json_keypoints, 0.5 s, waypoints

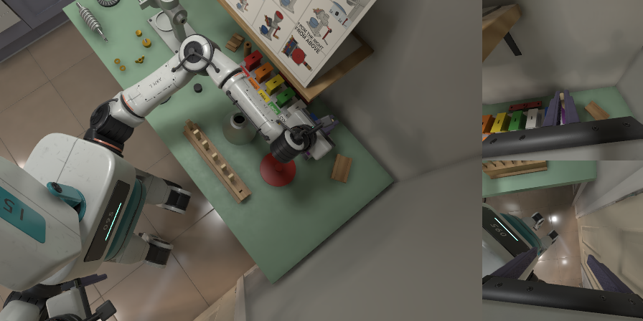R 250 -170 328, 0 0 -100, 64 -77 0, 128. L 623 453 206, 43 63 -64, 83 -56 0, 9. Camera 472 70 1063, -7 22 -97, 95 31 0
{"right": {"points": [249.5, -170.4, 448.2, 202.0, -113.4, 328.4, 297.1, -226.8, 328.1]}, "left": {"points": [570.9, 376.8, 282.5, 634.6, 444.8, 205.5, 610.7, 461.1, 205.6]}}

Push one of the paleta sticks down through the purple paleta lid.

{"right": {"points": [249.5, -170.4, 448.2, 201.9, -113.4, 328.4, 297.0, -226.8, 328.1]}, "left": {"points": [571.0, 375.6, 269.7, 633.7, 444.3, 192.8, 611.8, 459.2, 192.8]}}
